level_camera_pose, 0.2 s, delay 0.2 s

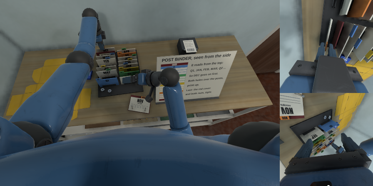R -35 569 320, -66 69 31, -75 -61 -26, 94. L -258 660 640, -1 100 5, 14 5 -99, 16. Base. Head 0 66. Camera 775, 0 91 41, 100 0 0
R491642330434569531425439474094 L435665410499600505514505401016 B500500500 E500500

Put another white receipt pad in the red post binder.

L435671409499600505515505401000
